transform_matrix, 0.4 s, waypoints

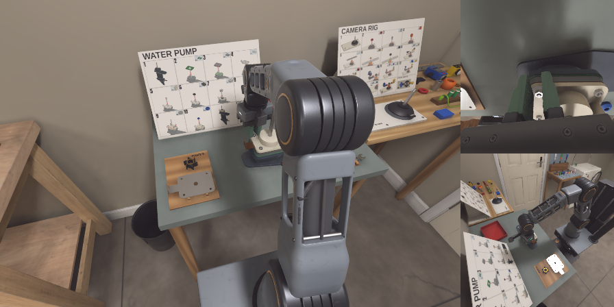R 519 -57 95, 0 0 -100, 19 -98 0, 15. Base. Head -14 49. Camera 16 147 590, 64 -16 -75, -25 -97 0
matrix: 0.982 0.189 0.000 0.519 0.189 -0.982 0.001 -0.057 0.001 -0.001 -1.000 0.095; gripper: 0.015
base: 0.000 0.000 0.000
head: -0.249 0.848

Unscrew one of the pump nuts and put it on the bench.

matrix: 0.999 0.036 0.000 0.519 0.036 -0.999 0.001 -0.059 0.000 -0.001 -1.000 0.095; gripper: 0.000
